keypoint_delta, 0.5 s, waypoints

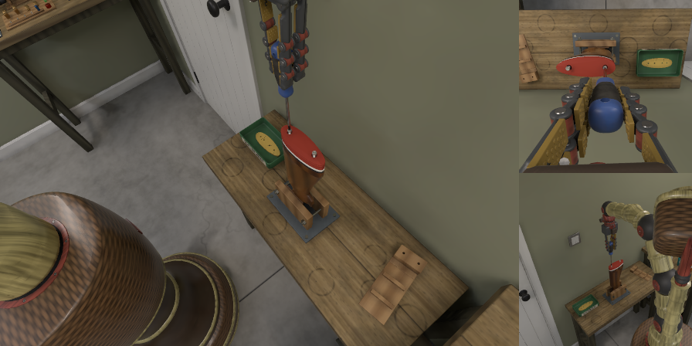R -3 311 380, 1 100 0, -61 0 79, 30. Base. Camera 813, -12 86 51, 99 13 0

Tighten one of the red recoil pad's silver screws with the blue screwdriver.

R501496497489500545511500458 B500500500
